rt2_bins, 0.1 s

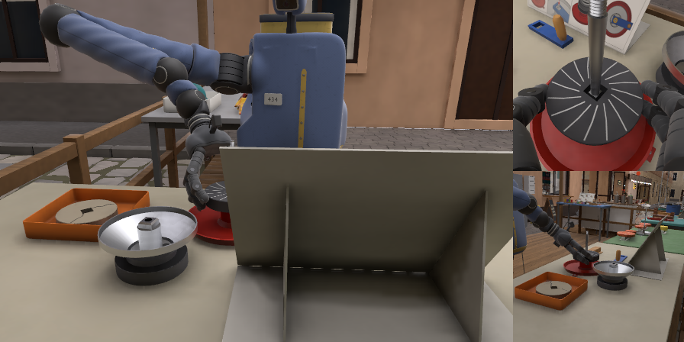R 747 -63 874, 60 52 -61, 65 -76 -1, 123, tips 0 -78 176, 15 68 179, -15 68 178. Base. Camera 1488 136 1185, -93 -17 -32, -18 98 0

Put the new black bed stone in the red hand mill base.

0 128 128 133 128 128 128 42 128 127 128 128 129 128 128 129 128 128 128 128
